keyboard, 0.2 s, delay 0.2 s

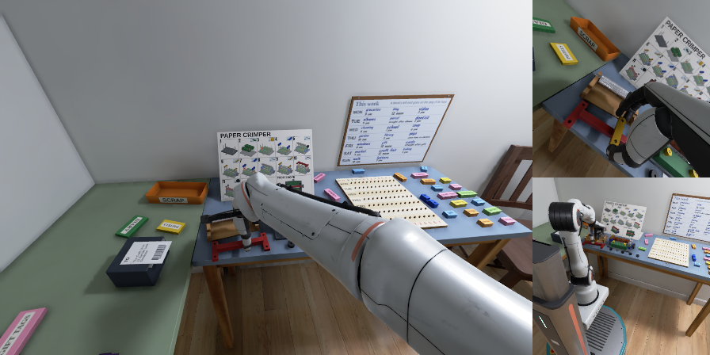R -70 522 460, 0 100 -1, -23 1 97, 66, tips 20 22 176, 34 108 178, 9 111 178, -14 61 80, -31 59 72. Base. Camera 577, 0 54 84, 100 0 0

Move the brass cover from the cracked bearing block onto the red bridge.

> d1 x18 index -1 1 0
